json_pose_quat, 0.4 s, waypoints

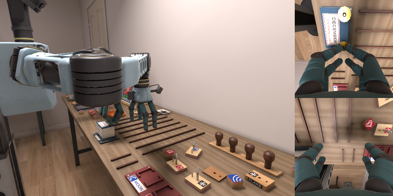R 391 -273 126, -1 1 -100, 0 -100 -1, 94, tips 19 -55 131, 19 55 131, -19 55 131, -19 -55 131. L 329 -105 95, 0 0 -100, 100 0 0, 5, tips 18 11 131, 19 -10 130, -19 -10 131, -19 11 131. Base. Camera 90 -822 357, 50 84 -22, 85 -52 -4
{"right": {"position": [0.391, -0.273, 0.126], "rotation": [0.003, -1.000, 0.002, 0.003], "gripper": 0.094, "thumb": [0.019, -0.055, 0.131], "index": [0.019, 0.055, 0.131], "middle": [-0.019, 0.055, 0.131], "ring": [-0.019, -0.055, 0.131]}, "left": {"position": [0.329, -0.105, 0.095], "rotation": [0.001, 0.706, 0.708, -0.002], "gripper": 0.005, "thumb": [0.018, 0.011, 0.131], "index": [0.019, -0.010, 0.130], "middle": [-0.019, -0.010, 0.131], "ring": [-0.019, 0.011, 0.131]}, "base": [0.000, 0.000, 0.000]}

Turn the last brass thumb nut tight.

{"right": {"position": [0.392, -0.272, 0.127], "rotation": [0.002, -1.000, 0.002, 0.003], "index": [0.019, 0.056, 0.131], "middle": [-0.019, 0.056, 0.131]}, "left": {"position": [0.314, -0.094, 0.092], "rotation": [0.000, 0.972, 0.236, -0.003], "thumb": [0.018, 0.010, 0.131], "index": [0.019, -0.012, 0.132], "ring": [-0.019, 0.010, 0.130]}}
